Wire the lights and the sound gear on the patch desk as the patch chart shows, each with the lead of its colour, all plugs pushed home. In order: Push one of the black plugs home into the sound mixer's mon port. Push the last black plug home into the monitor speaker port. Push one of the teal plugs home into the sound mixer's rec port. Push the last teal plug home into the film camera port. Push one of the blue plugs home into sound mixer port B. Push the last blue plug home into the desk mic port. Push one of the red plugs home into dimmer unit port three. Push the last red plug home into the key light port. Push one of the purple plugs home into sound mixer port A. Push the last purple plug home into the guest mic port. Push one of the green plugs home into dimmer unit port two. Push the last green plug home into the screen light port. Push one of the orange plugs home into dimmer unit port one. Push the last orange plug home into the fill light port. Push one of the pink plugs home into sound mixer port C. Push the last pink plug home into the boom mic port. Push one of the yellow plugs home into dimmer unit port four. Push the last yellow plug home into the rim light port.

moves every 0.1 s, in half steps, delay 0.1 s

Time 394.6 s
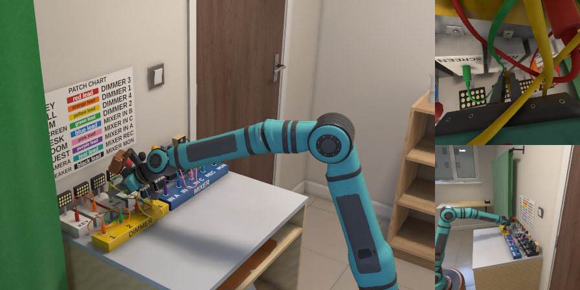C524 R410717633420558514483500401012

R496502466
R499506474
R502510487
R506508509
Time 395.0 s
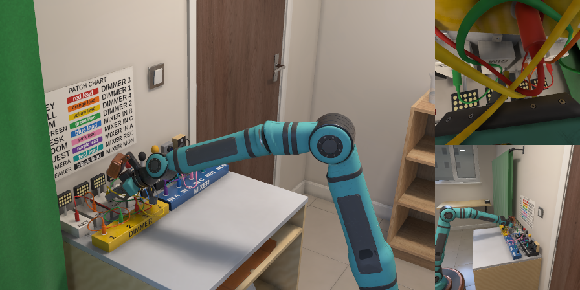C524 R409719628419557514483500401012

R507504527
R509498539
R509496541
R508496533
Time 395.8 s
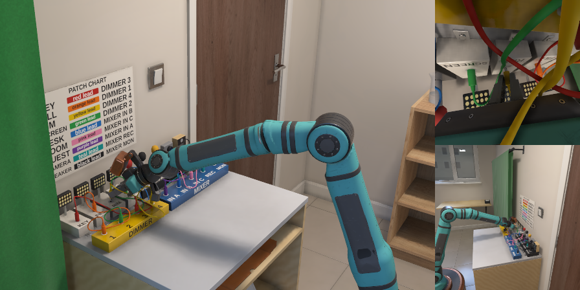C524 R411719635419557514483500401012

R502492487
R503494491
hold
R502496498
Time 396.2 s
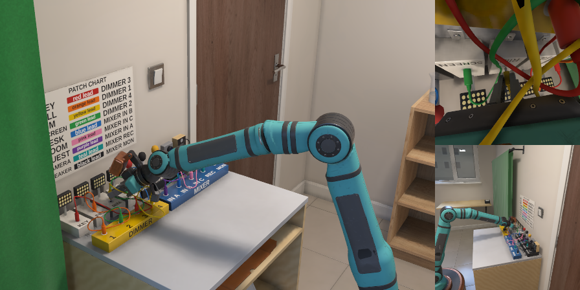C524 R410719634419557514483500401012

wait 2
R502498500500500502500
hold
R504502499
R504504499
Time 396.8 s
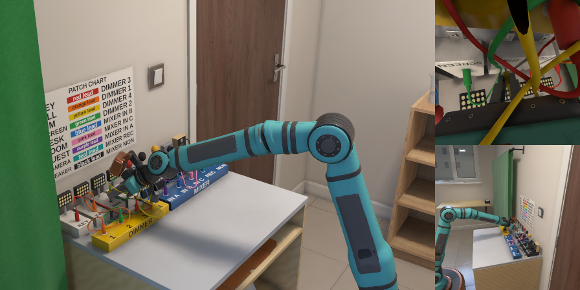C524 R410719634419557514483500401012

R502508500
R502508500
hold
hold
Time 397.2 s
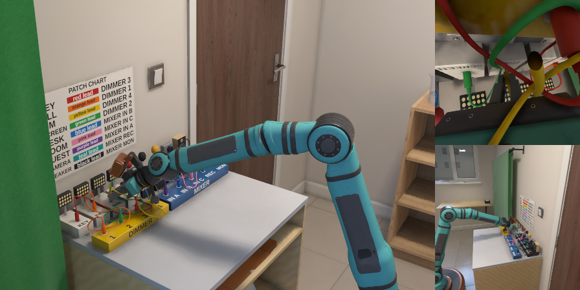C524 R410720634419557514483500401012

hold
R502508500
R502516500
R502522500
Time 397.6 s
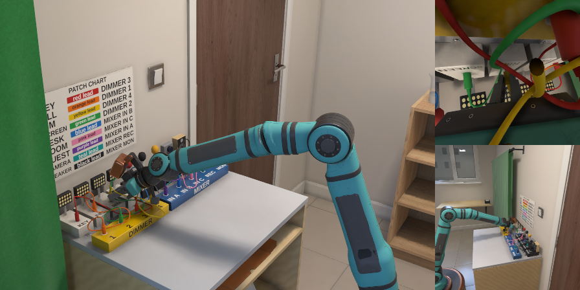C524 R410721634418556514483500401012

R502526500
R502526500500500498500
R502520500
hold
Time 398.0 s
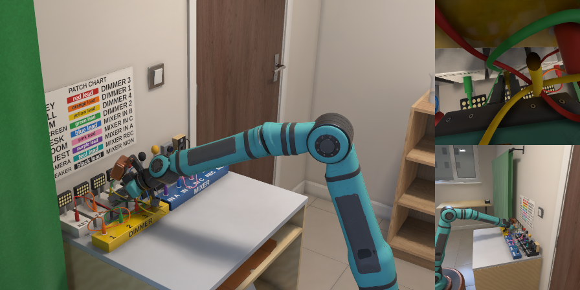C524 R410722634418555514483500401012

hold
hold
R502506500
R502496500
hold
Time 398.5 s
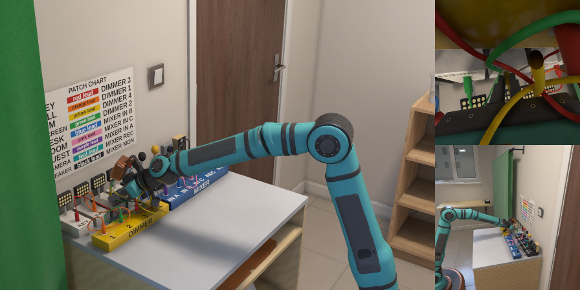C524 R410722634418555514483500402012

hold
R502498500
hold
hold
R502498500500500500515
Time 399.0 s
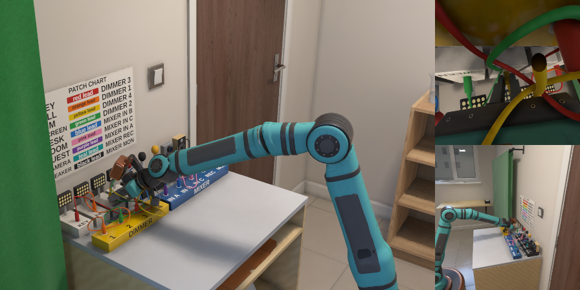C524 R410722634419557514483500401012

hold
hold
hold
hold
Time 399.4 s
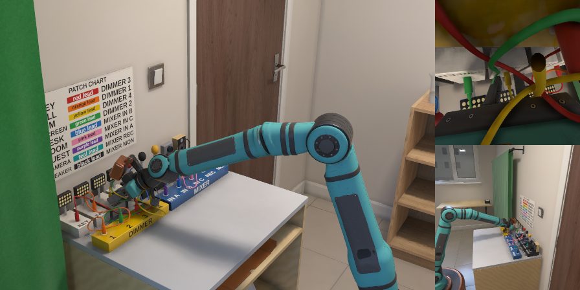C524 R410722634419557514483500401027

hold
R520480497500500500504
R537458493
R549424489499500494500
R551400487498502486500
R561396479497506482500
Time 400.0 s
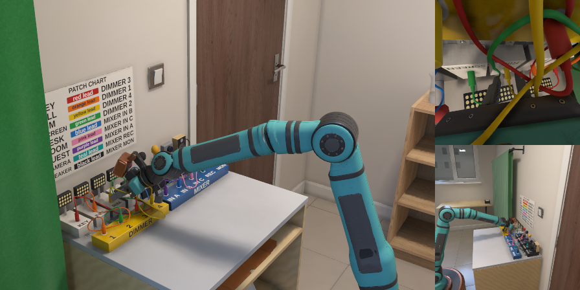C524 R415716633420558514483500401030

R580402470497512480500
R602418459497518484500
R615430451498522488500
R619442447498522490500
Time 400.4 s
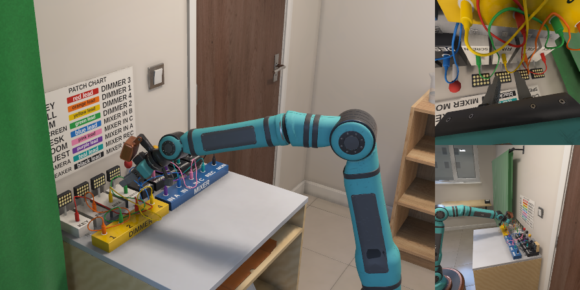C524 R425702629426565516478500402031

R622448444498522492500
R624452445498522492500
R625452445498524492500
R625452445497524492500
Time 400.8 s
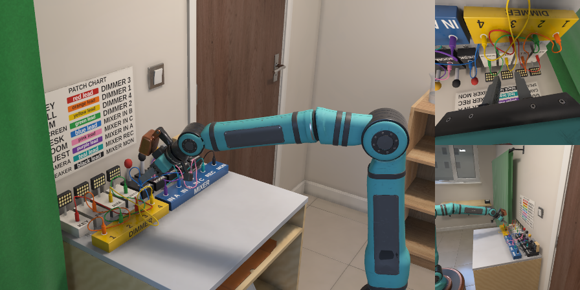C524 R447693619432569525465500406031

R626452444497524493500
R626452443497522493500
R624452444497522495500
R615456448497520495500
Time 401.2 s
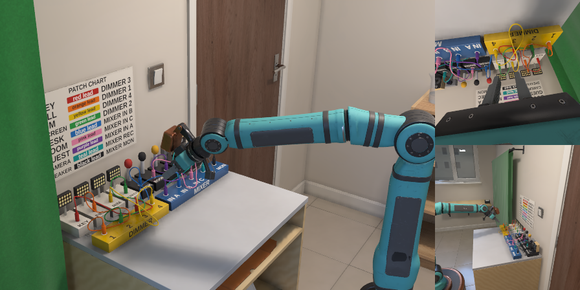C524 R464686611438571532454500411031

R602460453497518495500
R581470464497514495500
R562478471497510495500
R540484481498508497500
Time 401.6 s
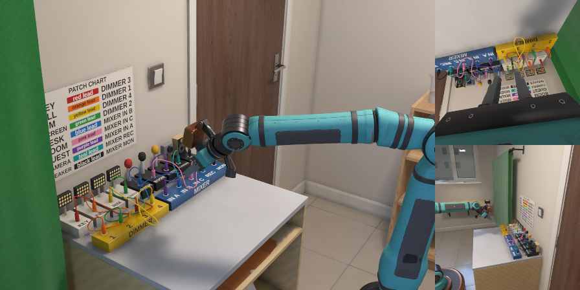C524 R483680603443573538445500417031

R524490489
R511494495
hold
hold
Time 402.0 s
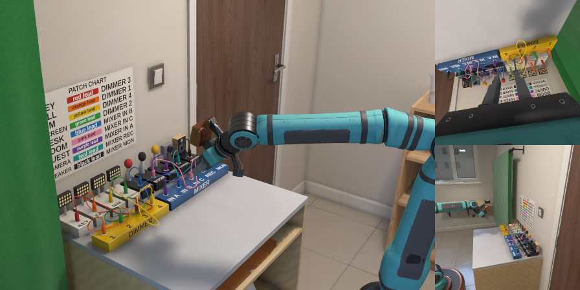C524 R486678601445574539442500418031

hold
hold
hold
hold
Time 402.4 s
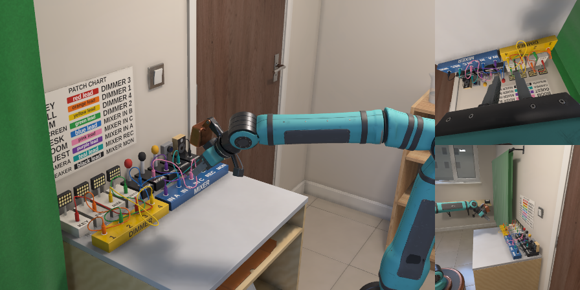C524 R486678601445574539442500418031

hold
hold
hold
hold
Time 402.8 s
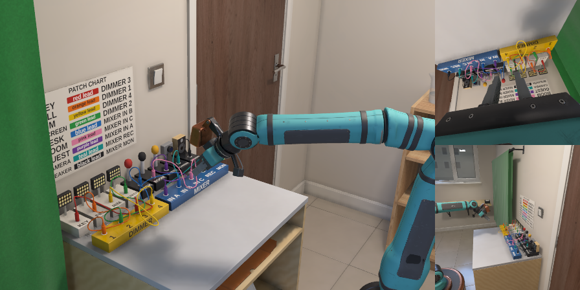C524 R486678601445574539442500418031

done
